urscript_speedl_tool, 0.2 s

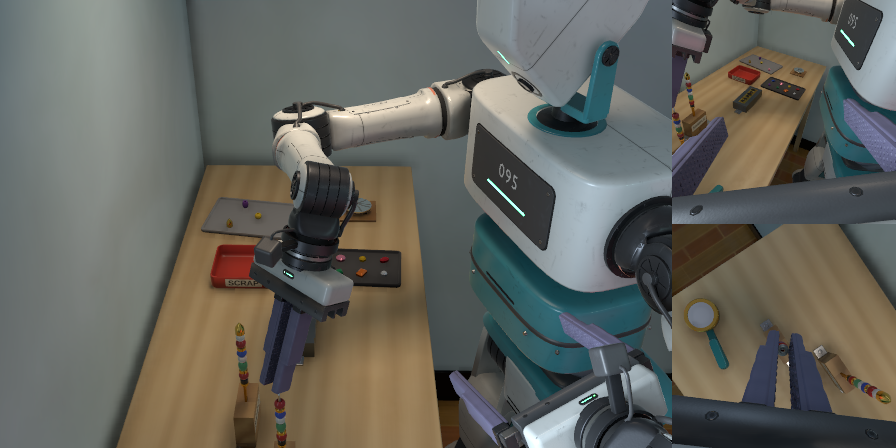R -81 731 744, -24 94 -25, -72 0 69, 12. L 193 600 644, -27 32 91, 89 -29 36, 128. Base. Camera 1780, 0 55 83, 100 1 0

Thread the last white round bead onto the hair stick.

speedl(in_tool([-0.008, 0.003, 0.013, 0.00, 0.00, 0.00]), a=5) # right
rq_move(237) # right
speedl(in_tool([0.000, 0.000, 0.000, 0.00, 0.00, 0.00]), a=5) # left
rq_move(0) # left
set_base([0.000, 0.000, 0.00])
